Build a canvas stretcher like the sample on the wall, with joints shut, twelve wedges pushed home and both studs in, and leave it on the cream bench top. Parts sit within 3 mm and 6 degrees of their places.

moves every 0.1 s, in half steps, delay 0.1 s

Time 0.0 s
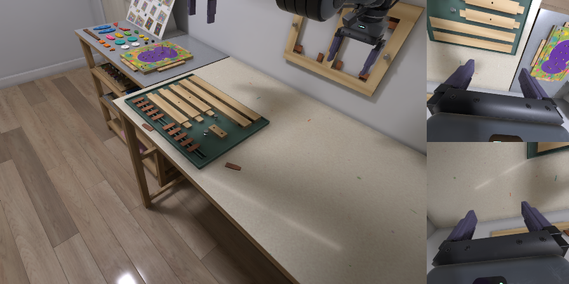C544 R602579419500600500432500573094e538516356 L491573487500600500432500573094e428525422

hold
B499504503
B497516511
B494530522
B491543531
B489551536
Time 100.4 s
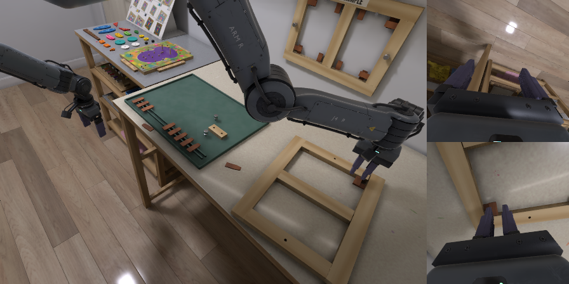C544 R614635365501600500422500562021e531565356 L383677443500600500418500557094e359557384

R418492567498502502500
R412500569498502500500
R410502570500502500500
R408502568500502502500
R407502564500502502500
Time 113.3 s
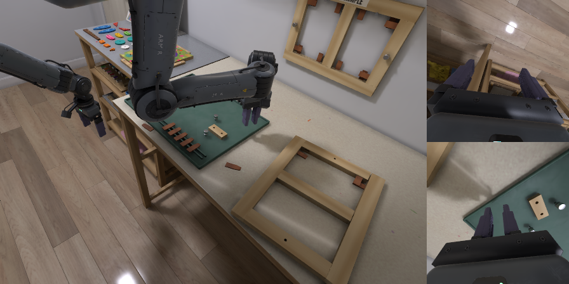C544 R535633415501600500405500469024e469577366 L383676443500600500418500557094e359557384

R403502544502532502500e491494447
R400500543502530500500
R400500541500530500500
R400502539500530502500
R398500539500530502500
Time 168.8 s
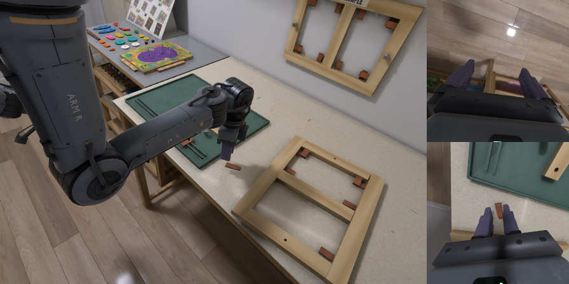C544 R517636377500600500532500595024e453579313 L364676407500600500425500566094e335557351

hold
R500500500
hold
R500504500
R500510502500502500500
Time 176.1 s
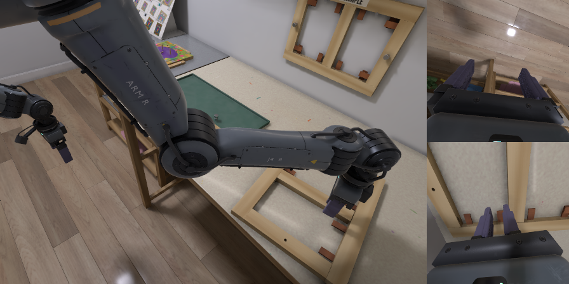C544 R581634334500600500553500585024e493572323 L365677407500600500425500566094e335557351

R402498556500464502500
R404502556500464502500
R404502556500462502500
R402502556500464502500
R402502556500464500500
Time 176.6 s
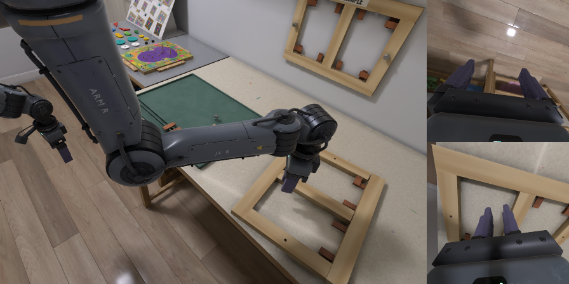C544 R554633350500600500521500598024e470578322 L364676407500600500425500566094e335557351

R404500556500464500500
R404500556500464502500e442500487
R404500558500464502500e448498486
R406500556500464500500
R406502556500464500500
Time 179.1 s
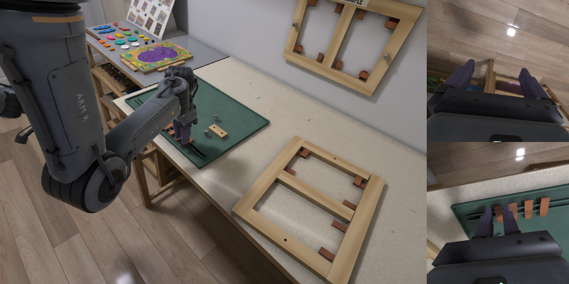C544 R481639394500600500431501573024e453578309 L364676407500600500425500566094e335557351

R500524500
R500512500
hold
hold
R500500500500500502493
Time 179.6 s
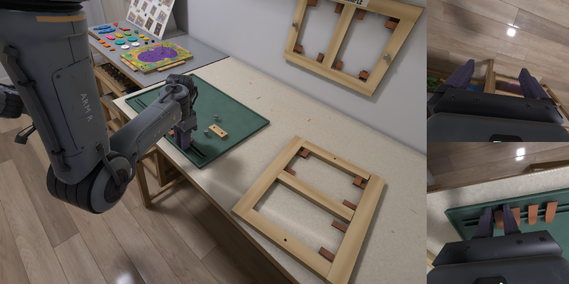C544 R481644394500600500431500573024e455578309 L364676407500600500425500566094e335557351

hold
hold
hold
hold
hold
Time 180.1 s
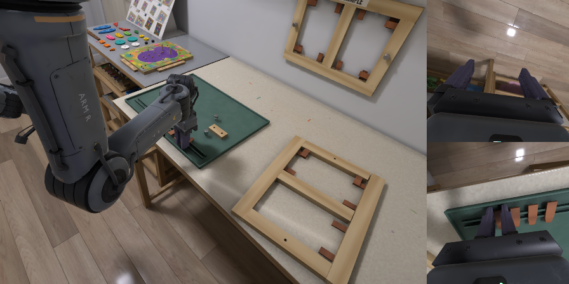C544 R481644394499600500431500573017e455579309 L364676407500600500425500566094e335557351

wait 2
R502488500
R505476495500496500500
R522468479500484500500
R539468461500470500500
R561480442500456500500
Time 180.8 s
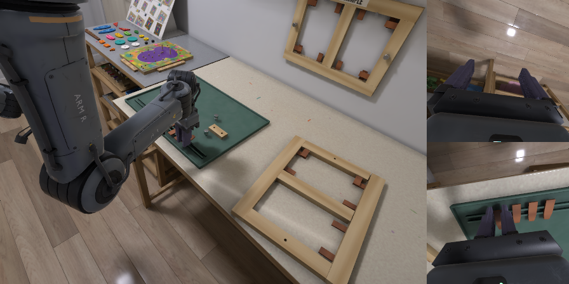C544 R484639392500600500427500569018e452578309 L364676408500600500425500566094e335557351

R574494430500446500500
R579500426500442498500
R581500425500440498500
R581500425498440500500
R581500425498442500500e502502548
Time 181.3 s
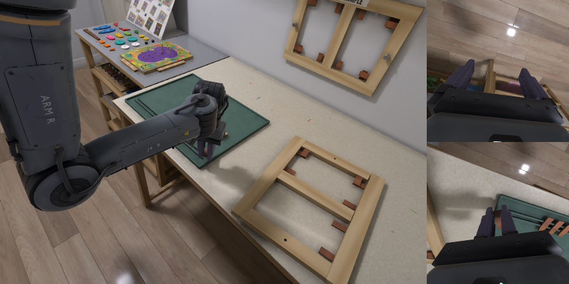C544 R501637376500600500405500531018e443577310 L364676407500600500425500566094e335557351

R581500425500442498500e516504548
R583500425500440498500e530506545
R581500423498440500500e543506541
R581498425498440500500e555504534
R581498425500440498500e567502522
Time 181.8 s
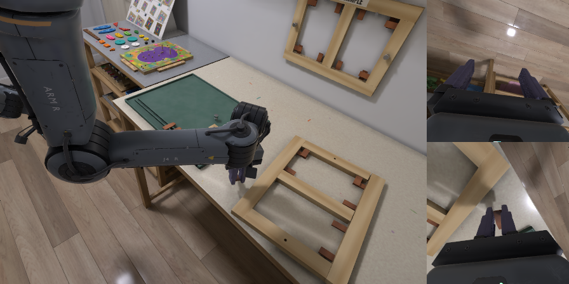C544 R526637352499600500405500468018e448578324 L364676407500600500425500566094e335557351

R579500426500442498500e571502507
R572502433500450498500e565500488
R560508446498458500500e557498475
R536518467498472500500e539498461
R516522484500488498500
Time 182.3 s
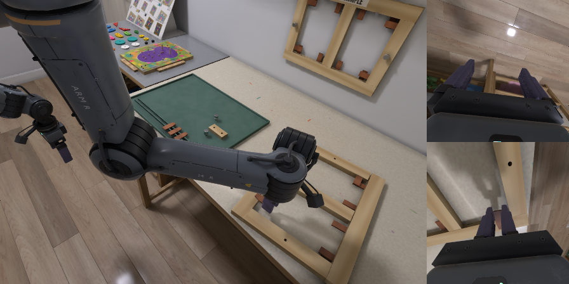C544 R544637335500600500430500429018e466578325 L364676407500600500425500566094e335557351

R503516494
R500506498500500500500
hold
hold
hold
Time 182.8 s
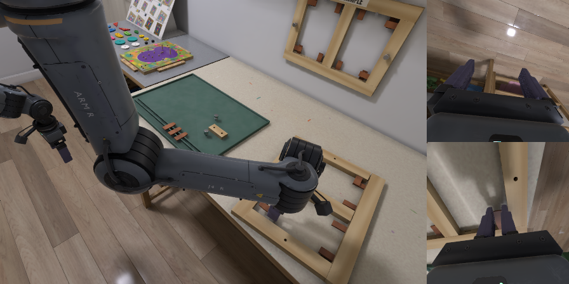C544 R548641331500600500437500422018e469578318 L364676407500600500425500566094e335557351

hold
hold
R500504500500496500500
R500508502500494500500
R500516500
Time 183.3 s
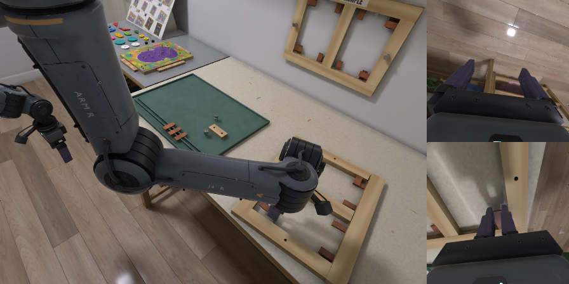C544 R548641331500600500438500422018e469578318 L364676407500600500425500566094e335557351

R498522500
R498520498
R498514500
R496506502
R493502507
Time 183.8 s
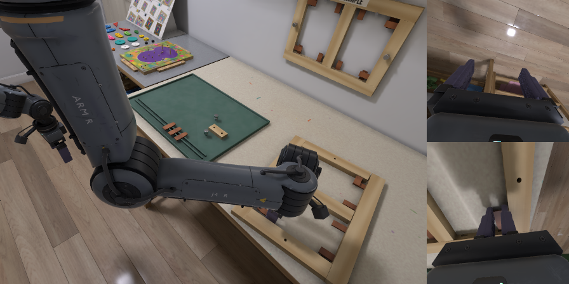C544 R548646331500600500439500421018e470578311 L364676407500600500425500566094e335557351

R489500511
R485500512
R483502510
R487502510
R491500507
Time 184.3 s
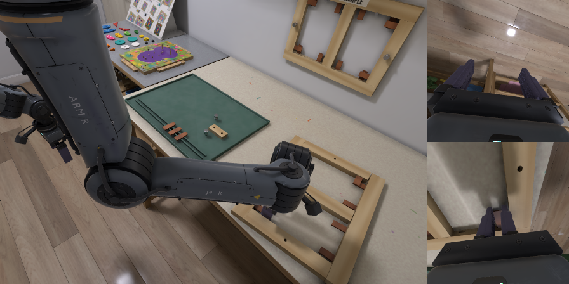C544 R544646334500600500439500421018e467578312 L364676407500600500425500566094e335557351

R497500504500500500503
hold
R500500500
hold
hold
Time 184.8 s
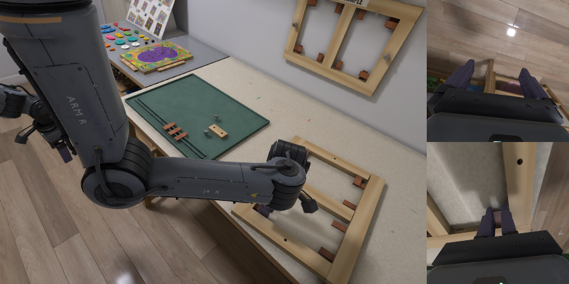C544 R543646335500600500439500421021e466578312 L364676407500600500425500566094e335557351

hold
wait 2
R500492500
R500482500
R497462510500504500500
R489446522500512500500
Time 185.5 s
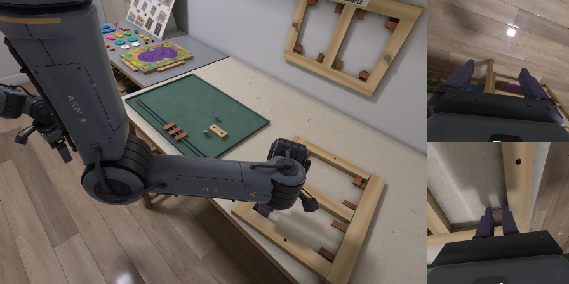C544 R543644335500600500439500421021e465579314 L364676407500600500425500566094e335557351

R471448546500526500500e455498574
R454462568498540502503
R443480580498550502500
R440494584500554500500
R436500583500556500500
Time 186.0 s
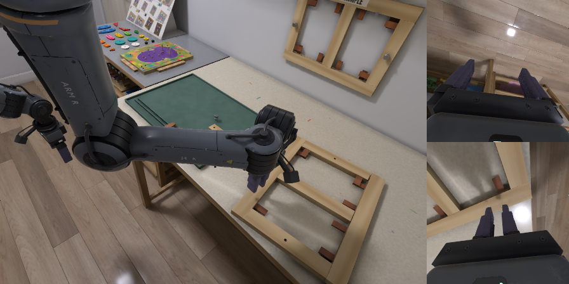C544 R534633350500600500419500442021e454578329 L364676407500600500425500566094e335557351

R429500581500556500500
R427500580500556500500
R427500576502556500500
R424500572502556500500
R422500570500556500500
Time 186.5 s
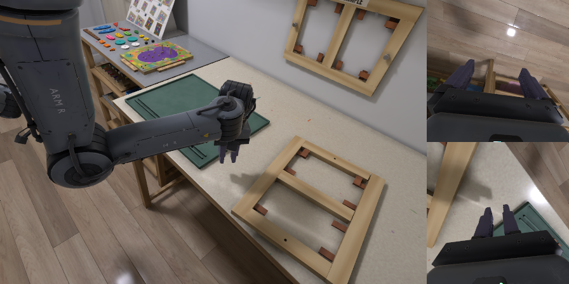C544 R515633372500600499400500492024e446578319 L364676407500600500425500566094e335557351

R418500569500556502500
R415500565502556502500
R413500559502556500500
R410502555500554500500
R415502549500550500500
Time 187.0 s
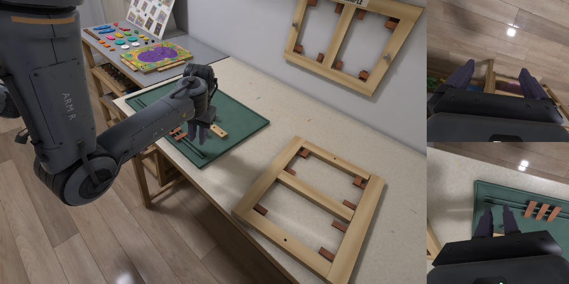C544 R492633390500600500411500545024e450578312 L364676407500600500425500566094e335557351

R425500542502544500500
R449498528502530502500
R473500513500516502500
R491500505
hold
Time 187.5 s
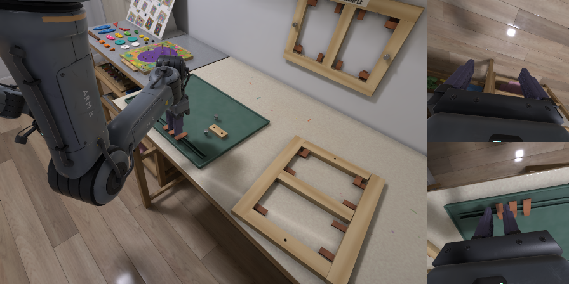C544 R475633400500600499431500573024e454579312 L364676407500600500425500566094e335557351

hold
hold
R502504504502500500500
R507510505
R506522503
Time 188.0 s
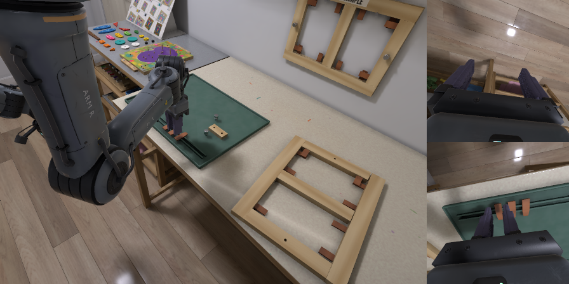C544 R475634400500600500431500573024e454579312 L364676407500600500425500566094e335557351

R502532502
R500538500
R500536500
R500526500
R500514500
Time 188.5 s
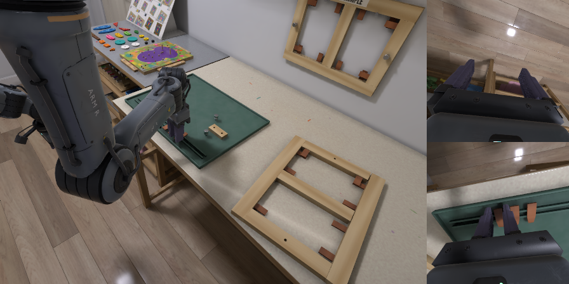C544 R475643401500600500431500573024e456579313 L364676407500600500425500566094e335557351

hold
hold
R500500500500500500493
hold
hold
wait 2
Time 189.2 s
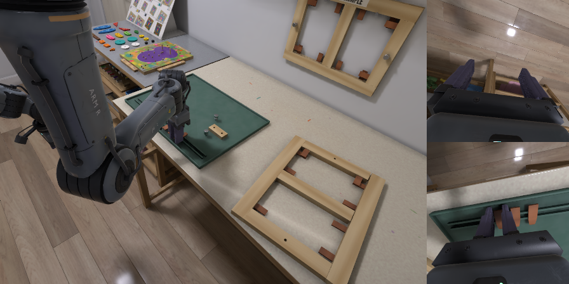C544 R475644401500600500431500573018e457579313 L364676407500600500425500566094e335557351

hold
R502488500
R507476495500496500500
R524468485500486500500
R545466474500474500500
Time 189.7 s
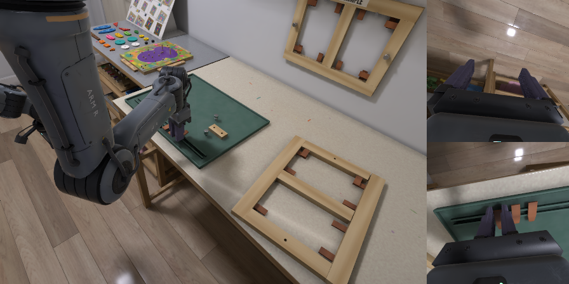C544 R477640400500600500429500571018e456579312 L364676407500600500425500566094e335557351

R568478461500462500500
R585494451500452500500
R592500446498448500500
R594500448498448500500
R594500448500448498500
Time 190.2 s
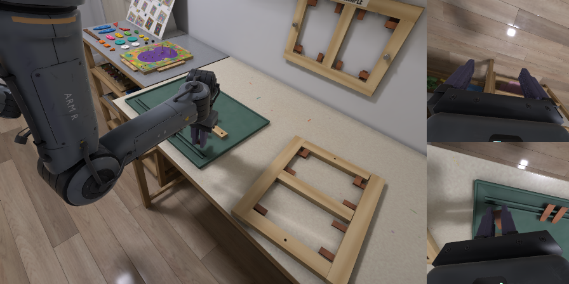C544 R498636387499600500407499536018e450578313 L364676407500600500425500566094e335557351

R594500448500448498500
R594500446500446500500
R594498448500446500500
R592500448500448498500
R594500446500448498500
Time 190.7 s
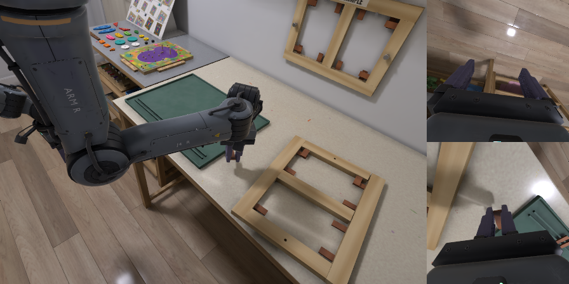C544 R524637373499600501401499486018e453579322 L364676407500600500425500566094e335557351

R594498446498448498500
R594498446498448498500
R594500446500448500500
R592500448500448500500
R581504454500454498500e590480477
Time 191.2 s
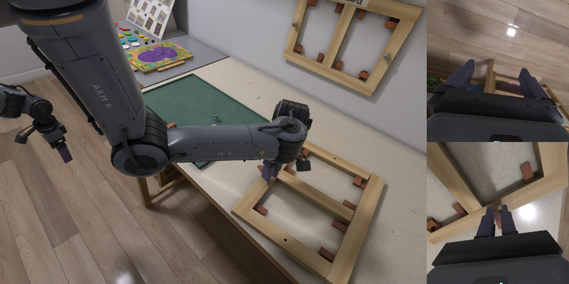C544 R550637357499600500420500439018e471578327 L364676407500600500425500566094e335557351

R566510462500464500500e578480466
R541518475500478500500e550484464
R517522490500490500500e526492467
R502516498
R500504500
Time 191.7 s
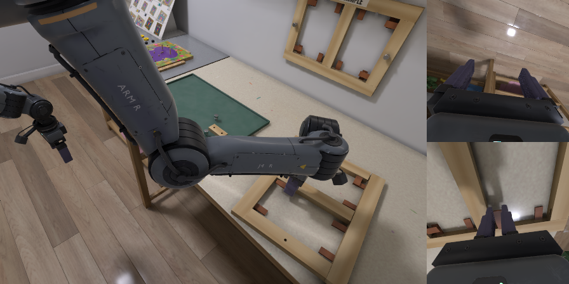C544 R562640350499600500437499422018e489573319 L364677407500600500425500566094e335557351

R500500500500500498500
hold
hold
hold
hold
R500504500500502500500
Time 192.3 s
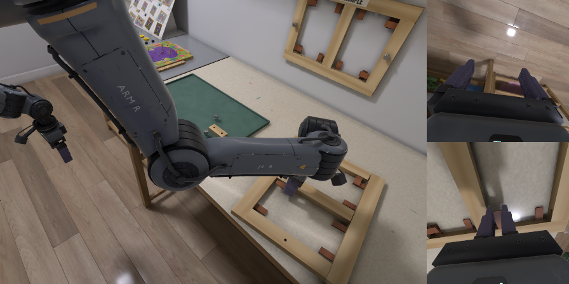C544 R562641350500600500438500422018e489573318 L364676407500600500425500566094e335557351

R498508498
R498516498502502500500
R500522500
R500520500
R500512502
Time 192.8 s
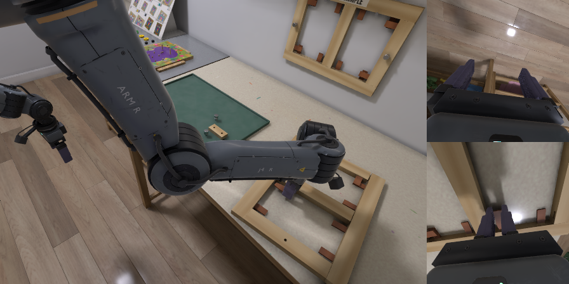C544 R562644350500600500436500423018e489573315 L364676407500600500425500566094e335557351

R497506504500500500500
R491502505
R487502510
R485502512
R485500512
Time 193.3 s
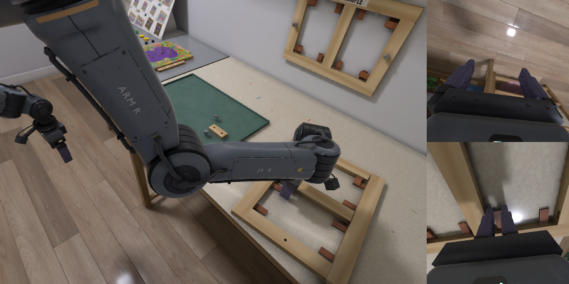C544 R561646351500600500436500423018e489573315 L364676407500600500425500566094e335557351

R487500512
R491500507
R497500504500500500503
hold
hold
